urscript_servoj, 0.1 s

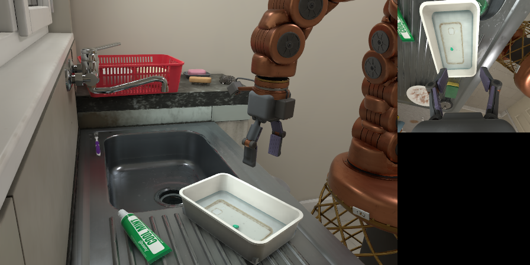R joints 2 5 -17 22 34 25 64, 498 125 173, 0 0 -100, -91 -42 0, 69. Torso joints 532. Camera 812 666 448, -29 -89 -35, -95 30 4
servoj([0.0305, 0.0852, -0.2973, 0.3908, 0.5910, 0.4393, 1.1143])
rq_move(71)
set_torso([0.532])

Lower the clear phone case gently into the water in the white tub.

servoj([0.0294, 0.0849, -0.2956, 0.3917, 0.5912, 0.4387, 1.1122])
rq_move(0)
